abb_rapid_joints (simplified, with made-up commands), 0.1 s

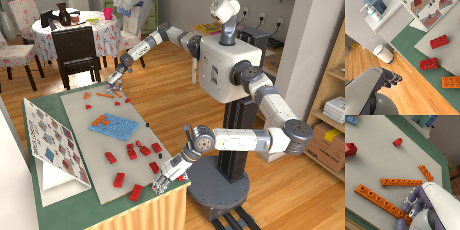R joints 62 90 -86 95 82 -29 8, 488 -538 4, 1 0 -100, 100 3 1, 4, tips 17 32 106, 18 60 107, 6 44 74, -10 40 65, -21 39 59. L joints 62 75 -59 103 73 -59 18, 565 395 128, 0 0 -100, -98 17 0, 96, tips 15 12 123, 21 -106 124, 4 -106 125, -13 -107 122, -28 -104 102. Torso joints 660. Base. Camera 856 959 888, -38 -72 -58, -88 47 -1
T_ROB_R: MoveAbsJ [61.5,89.5,-85.8,94.7,82.5,-28.7,7.7], v10, fine, tool0;
T_ROB_R: g_MoveTo 4.5;
T_ROB_R: Set_thumb [17.5,32.4,105.9];
T_ROB_R: Set_index [18.2,60.1,107.1];
T_ROB_R: Set_middle [6.5,43.7,74.0];
T_ROB_R: Set_ring [-9.7,40.0,65.1];
T_ROB_R: Set_little [-21.2,39.4,59.1];
T_ROB_L: MoveAbsJ [61.6,74.5,-59.1,102.6,72.7,-59.4,18.4], v10, fine, tool0;
T_ROB_L: g_MoveTo 96.0;
T_ROB_L: Set_thumb [15.0,12.0,123.1];
T_ROB_L: Set_index [21.1,-105.7,124.2];
T_ROB_L: Set_middle [4.0,-106.2,125.3];
T_ROB_L: Set_ring [-12.5,-106.9,121.5];
T_ROB_L: Set_little [-28.1,-104.4,102.2];
Set_torso [659.7];
Set_base [0.0,0.0,0.0];

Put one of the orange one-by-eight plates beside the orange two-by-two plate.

T_ROB_R: MoveAbsJ [61.4,89.5,-86.0,94.7,82.5,-28.7,7.7], v20, fine, tool0;
T_ROB_R: g_MoveTo 0.0;
T_ROB_R: Set_thumb [18.3,37.5,103.6];
T_ROB_R: Set_index [19.1,55.0,104.8];
T_ROB_R: Set_middle [6.5,43.7,71.4];
T_ROB_R: Set_ring [-9.7,39.7,62.5];
T_ROB_R: Set_little [-21.1,39.4,56.3];
Set_base [0.0,0.1,0.0];
